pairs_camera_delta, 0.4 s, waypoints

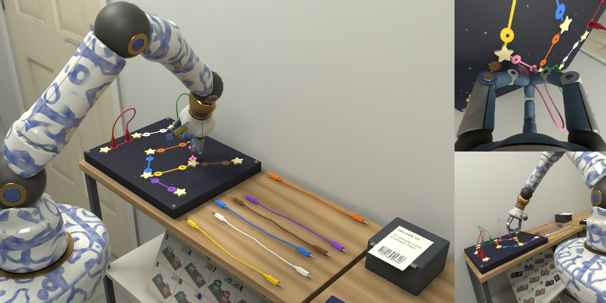R -92 -30 1471, -18 46 87, -25 -88 41, 2, tips 0 -10 131, 8 3 132, -8 3 132. Base. Camera 788, -2 -87 -50

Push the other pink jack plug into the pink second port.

position x=-1 y=+11 z=+7 rotation rx=-0.3 ry=+0.3 rz=-0.5 grip=-2 thumb thumb_x=+0 thumb_y=+1 thumb_z=+0 index index_x=-6 index_y=-1 index_z=-3 middle middle_x=+5 middle_y=-1 middle_z=-3 | base forward=+0 left=+0 turn_left=+0.0
